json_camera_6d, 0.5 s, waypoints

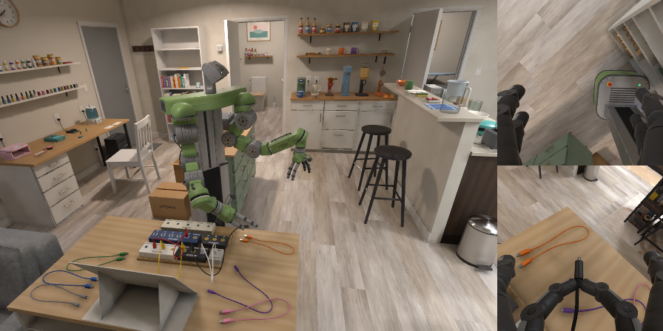R -23 262 1233, 68 51 52, 54 12 -83, 126, tips 18 -83 142, 18 82 143, -18 6 144, -18 -11 146. L 314 52 1706, 3 90 43, -79 28 -54, 126, tips 18 74 147, 18 -74 147, -18 -74 147, -18 74 147. Base. Camera 1775, -4 -90 -43
{"right": {"position": [-0.023, 0.262, 1.233], "rotation": [0.490, -0.850, 0.193, 0.539, 0.122, -0.833], "gripper": 0.126, "thumb": [0.018, -0.083, 0.142], "index": [0.018, 0.082, 0.143], "middle": [-0.018, 0.006, 0.144], "ring": [-0.018, -0.011, 0.146]}, "left": {"position": [0.314, 0.052, 1.706], "rotation": [0.606, 0.322, -0.727, -0.795, 0.285, -0.536], "gripper": 0.126, "thumb": [0.018, 0.074, 0.147], "index": [0.018, -0.074, 0.147], "middle": [-0.018, -0.074, 0.147], "ring": [-0.018, 0.074, 0.147]}, "base": [0.000, 0.000, 0.000]}

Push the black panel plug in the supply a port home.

{"right": {"position": [-0.066, 0.226, 1.314], "rotation": [0.482, -0.495, 0.723, 0.793, -0.105, -0.600], "gripper": 0.126, "thumb": [0.018, -0.083, 0.142], "index": [0.018, 0.083, 0.143], "middle": [-0.018, -0.007, 0.138], "ring": [-0.018, 0.007, 0.136]}, "left": {"position": [0.314, 0.052, 1.706], "rotation": [0.606, 0.321, -0.728, -0.795, 0.284, -0.536], "gripper": 0.126, "thumb": [0.018, 0.074, 0.147], "index": [0.018, -0.074, 0.147], "middle": [-0.018, -0.074, 0.147], "ring": [-0.018, 0.074, 0.147]}, "base": [0.000, 0.000, 0.000]}
